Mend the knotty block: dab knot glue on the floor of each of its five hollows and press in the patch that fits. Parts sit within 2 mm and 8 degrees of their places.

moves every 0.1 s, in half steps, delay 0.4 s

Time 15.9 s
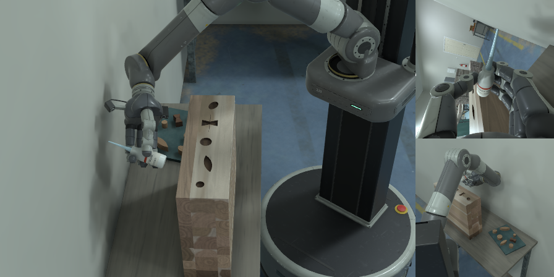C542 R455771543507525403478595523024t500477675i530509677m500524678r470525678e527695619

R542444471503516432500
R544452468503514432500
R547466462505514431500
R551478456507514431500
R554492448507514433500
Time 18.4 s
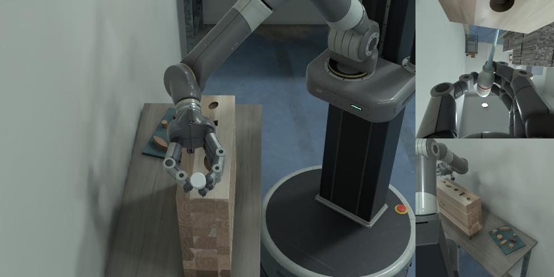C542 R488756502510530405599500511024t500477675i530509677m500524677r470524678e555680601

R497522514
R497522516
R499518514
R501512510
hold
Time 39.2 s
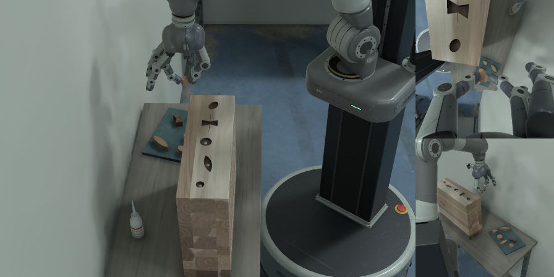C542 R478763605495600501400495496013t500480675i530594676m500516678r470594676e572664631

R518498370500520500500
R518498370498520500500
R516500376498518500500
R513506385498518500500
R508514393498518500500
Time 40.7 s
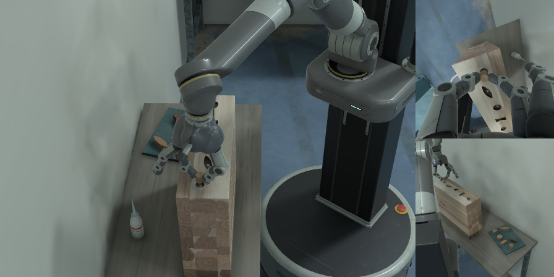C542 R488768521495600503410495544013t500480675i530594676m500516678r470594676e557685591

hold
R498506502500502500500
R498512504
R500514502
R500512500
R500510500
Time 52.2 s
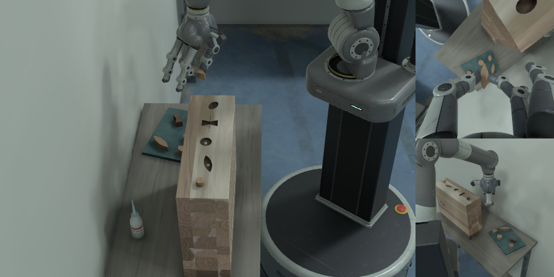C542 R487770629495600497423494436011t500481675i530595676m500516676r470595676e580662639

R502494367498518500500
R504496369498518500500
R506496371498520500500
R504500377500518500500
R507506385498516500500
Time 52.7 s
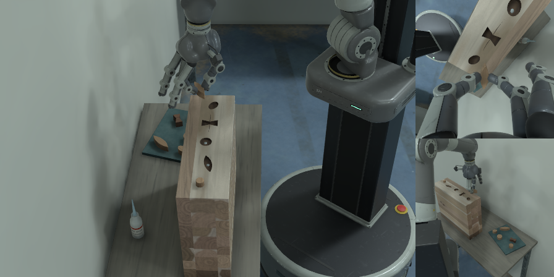C542 R488762594496600498411496455011t500481675i530595676m500516676r470595676e577663632

R510514393498514500500
R513518405498514502500
R513522417498512502500
R513522433498510500500
R508516455498506500500
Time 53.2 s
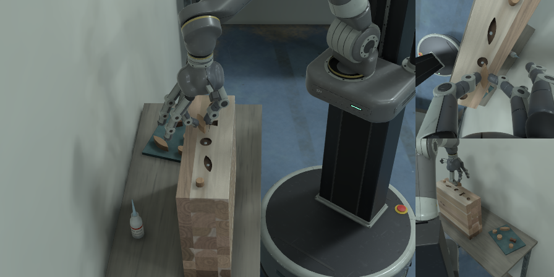C542 R490762559496600499404496472011t500481675i530595676m500516676r470595676e567668619

R503510482
R500504498
hold
R500500500
hold
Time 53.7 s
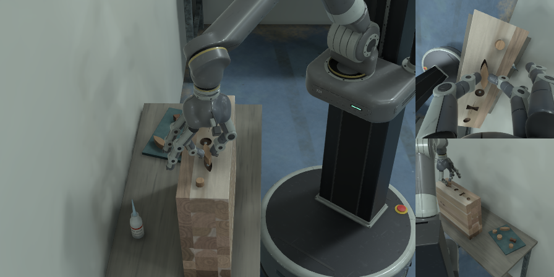C542 R493768538496600499402496482011t500481675i530595676m500516676r470595676e562674608

hold
hold
R500506502
R500512502500502500500
R500514502
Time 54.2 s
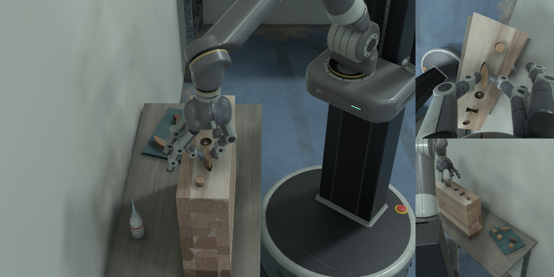C542 R493768538495600499402495482011t500481675i530595676m500516676r470595676e562674608

R500512500
R500510500
R500508500
hold
R500502500
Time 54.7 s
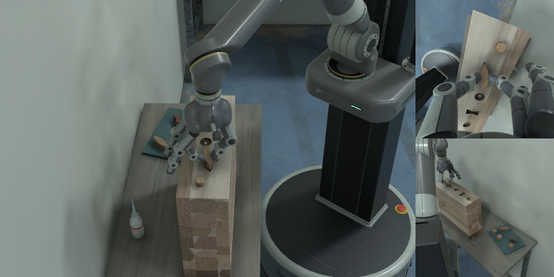C542 R493771538496600499402495483011t500481675i530595676m500516676r470595676e562674608

hold
R500502500
hold
hold
hold
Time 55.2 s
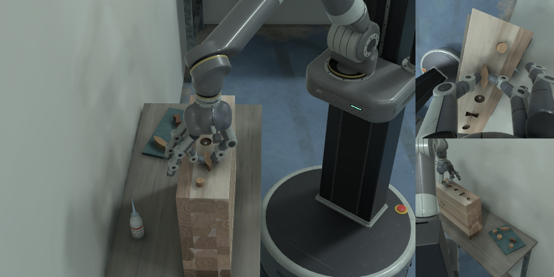C542 R493772538496600499402495483011t500481675i530595676m500516676r470595676e562674607

Rt500510496m500484494
Rt500501500m500499500
Rt500498500m500501500
Rt500497500m500502500
Rt500496499m500503499
Rt500492500i500509496m500509500r500508496
Rt500491501i500517491m500510501r500517491
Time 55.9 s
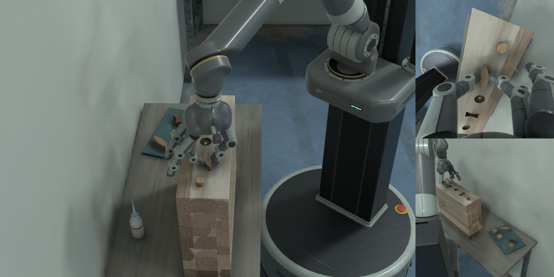C542 R493772538495600499402495483015t500480675i530595676m500518677r470595676e562674607

Ri500517490m500508501r500517490
Rt500495501i500516489r500515490
Rt500496501i500514489r500512491
R500492500t500496501i500511492m500501500r500511491
R500478500t500496501i500507495
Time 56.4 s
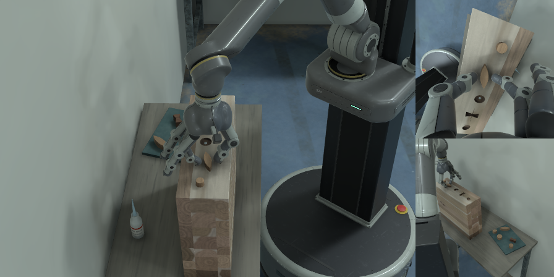C542 R493772538495600499402495483031t500472675i530606671m500527678r470607671e562674607

R498468500t500499500r500504496
R496472500
R484482497r500502499
R467494495
R461504495502500500500
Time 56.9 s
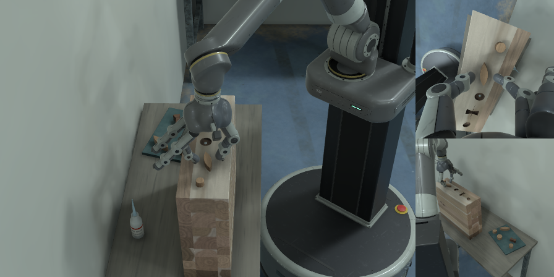C542 R493768538495600499402495483039t500467676i530624657m500529678r470623658e562673608

R468512497
R482514497500500502500
R494516498
R500514500
R500510500i500500499
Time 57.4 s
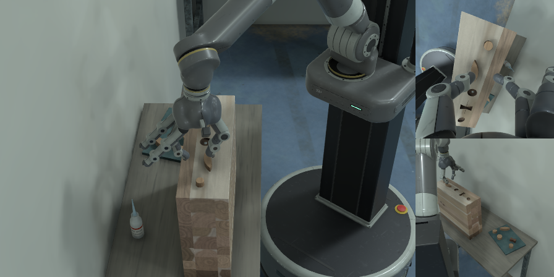C542 R485767537496600500402496483038t500468676i530624657m500529678r470625657e558677605

hold
Ri500501499
hold
Rt500499501
hold
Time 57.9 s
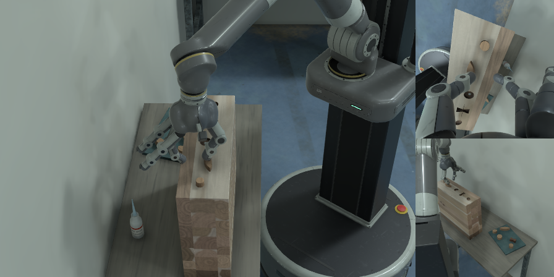C542 R485769537495600499402495483037t500468675i530623658m500529678r470625657e557677605

R498498504
R499478512
R503466540500504502500
R506470580500506500500
R507486610500508500500
R504496624500508500500
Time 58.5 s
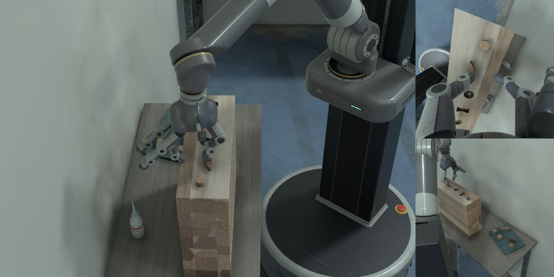C542 R485768538495600500402495483038t500468676i530625657m500529678r470625657e557677605

R504502626500508500500
R502506626500506500500
R500510626502506498500
R498512629502506498500
R498512627502506500500
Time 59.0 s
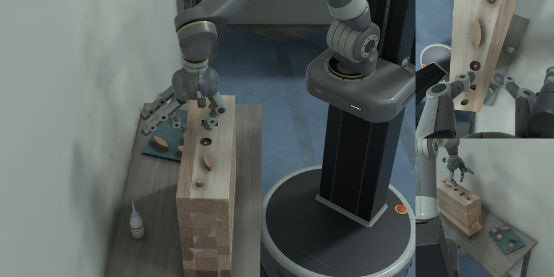C542 R486764567494600499401494490038t500467676i530625657m500529678r470625657e568667621

R498512627502506500500
R498514627502508500500
R498518625500508498500
R498526623500508498500
R495540619502508500500
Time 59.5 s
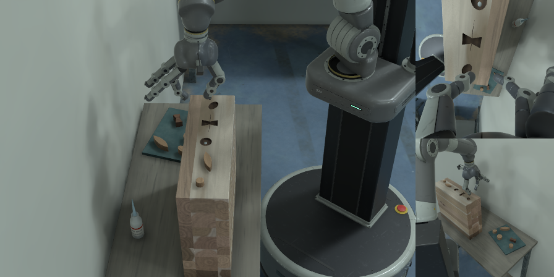C542 R485766599494600499400494494038t500467676i530625657m500529678r470625657e576663631

R493554613502508500500
R492568605502510500500
R489582595502512500500
R491594583502512502500
R488602573502510502500
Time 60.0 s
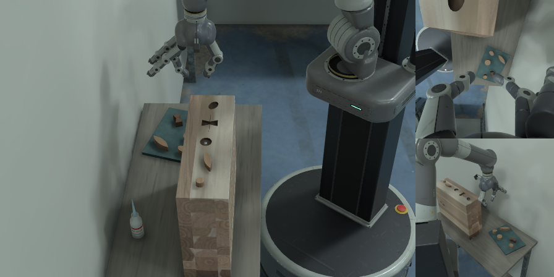C542 R485775632495600500400495502038t500467676i530625657m500529678r470625657e578662637

R487606563500510502500e421530516
R486612557500512502500e418538523
R486614555500512502500
R488610551500512502500
R488606549500512502500
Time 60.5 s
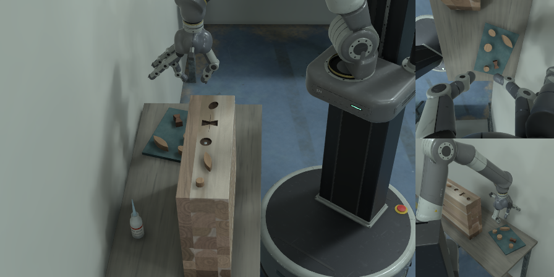C542 R481802658496600500401496513038t500467676i530625657m500529678r470625657e557669640

R491596537502510502500
R494578521502506504500
R496550504500504504500
R498524500
hold
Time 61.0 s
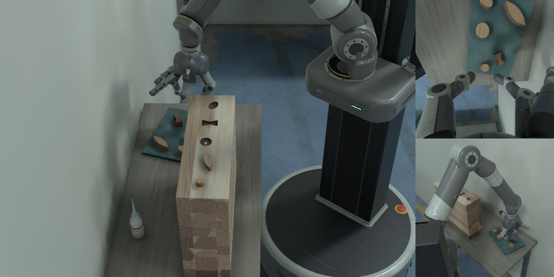C542 R478832672496600501403496524038t500467676i530625657m500529678r470625657e535684647

hold
R500500498
hold
hold
hold
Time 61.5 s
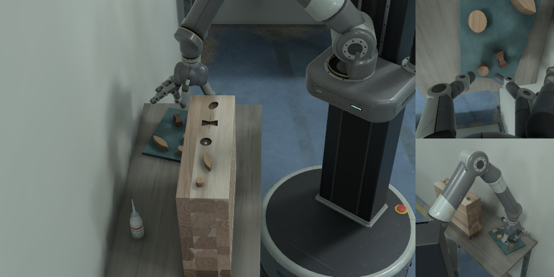C542 R478839673495600501403495525038t500467676i530625657m500529678r470625657e531688650

R502516500500494500500
R502530500500490500500
R500534500500492500500
R500528500
R500522500
R500516500
hold
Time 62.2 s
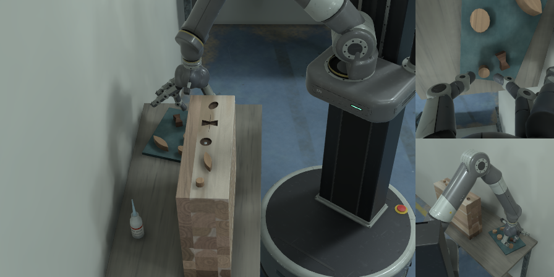C542 R478844673495600501402495521038t500467676i530625657m500529678r470625657e528691651

R500504500
hold
R500500500
hold
hold
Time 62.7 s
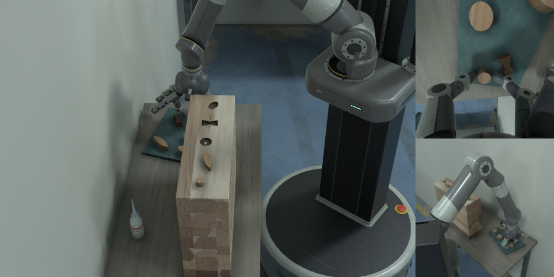C542 R478848673495600501402495520038t500467676i530625657m500529678r470625657e526693652

Rt500505500m500496500
Rt500506500
Rm500496500
Rt500503499m500497499
Rt500510497i500495504m500486496r500496503
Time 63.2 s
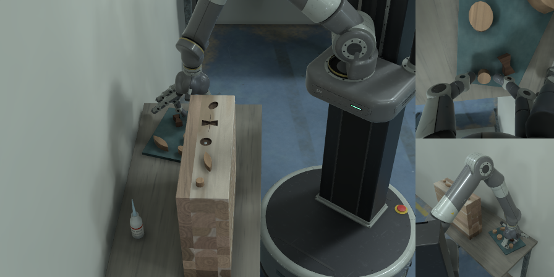C542 R478848673495600501402495520038t500468676i530625657m500529678r470625657e526693652

Rt500503499i500499501m500497499r500499500
Rt500508498i500495504m500490497r500495504
Rt500513496i500492506m500483494r500493505
Rt500512496r500492506
Ri500492506r500492506
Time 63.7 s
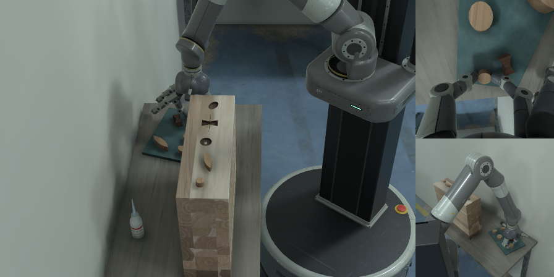C542 R478848673495600501402495520024t500475675i530623659m500522677r470622659e526693652

Rt500509497i500492505m500486496r500492505
Rt500508498i500492505m500488497r500492505
Rt500507498i500492505m500489497r500492505
R500496500t500508497i500492504m500486495r500494504
R500474500t500514495i500493504m500478491r500495503
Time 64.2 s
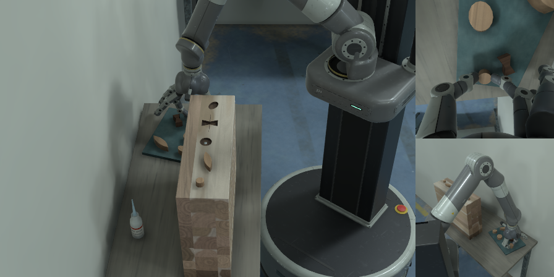C542 R478848673495600501402495520023t500476675i530613666m500522677r470613665e526693652

R502446496t500516494i500493504m500476490r500494504
R503416488t500517494m500475490r500493504
R504394478500498500500i500495503m500474490r500493504
R506382471500496498500i500496502
R508376469500496498500m500475490r500497501
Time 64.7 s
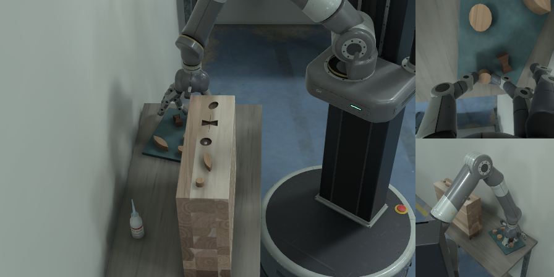C542 R478844673495600501402495520023t500476675i530601673m500522677r470603672e527692652

R507374467
R507372467500498498500t500516494m500476490
R505372467500496498500
R507374463t500515495m500477491
R508378453500496498500
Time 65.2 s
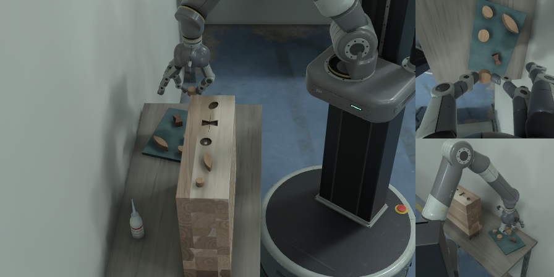C542 R479814666494600501402494518022t500476675i530595676m500522677r470595676e546675644

R509386441
R512400421500496496500
R513416405
R513438387502496498500
R516458376500496498500t500514495m500478492
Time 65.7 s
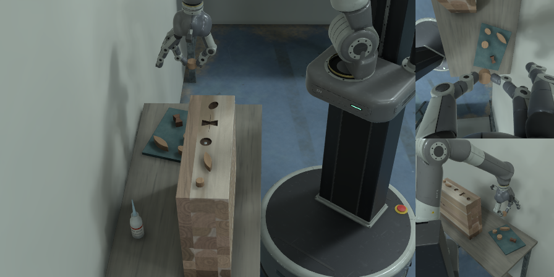C542 R482777653493600501401493514022t500476675i530595676m500522677r470595676e574663640

R518480370500496498500
R516494370
R516500368
R518502370498496500500
R516504374
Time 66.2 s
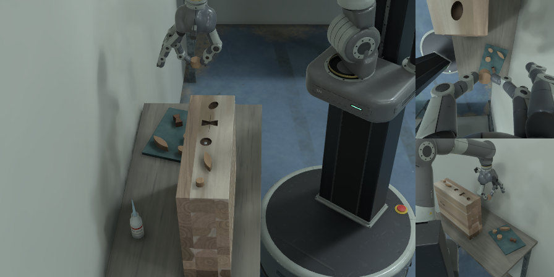C542 R486761622494600501401494511022t500476675i530595676m500522677r470595676e583661638

R515506380m500479492
R509510387498498500500
R508514397
R505516407498498500500
R503518415
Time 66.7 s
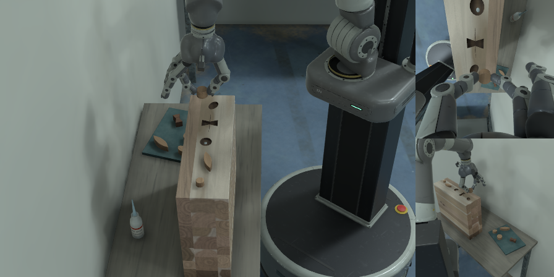C542 R491762588494600502401494509023t500476675i530595676m500522677r470595676e578663630

R500518428498498500500
R499516442
R499510468
R499506490
hold
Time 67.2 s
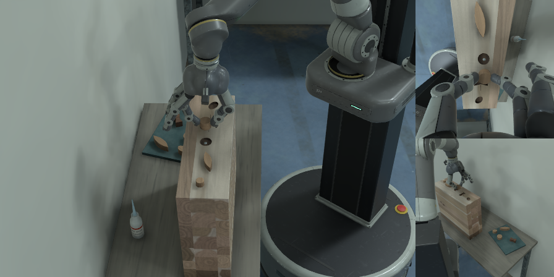C542 R492767563495600501400495507023t500476675i530595676m500522677r470595676e570667620

hold
hold
R500506502
R498514502
R498516502
